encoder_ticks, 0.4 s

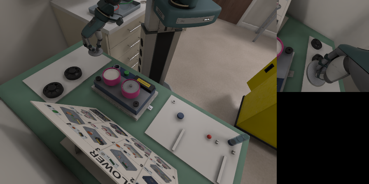R joints 80 28 131 -16 -1, 157 -455 156, -1 0 -100, 19 -98 0, 3, tips 16 37 124, 24 53 125, 6 55 126. Torso joints 738. Base. Camera 716 -421 563, -54 20 -81, 26 96 6
2956,2367,3543,1865,2038,3,16,37,124,24,53,125,6,55,126,738,0,0,2048

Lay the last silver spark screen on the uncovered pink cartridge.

2813,2364,3550,1862,2046,0,16,46,121,23,49,124,6,49,123,738,0,0,2048
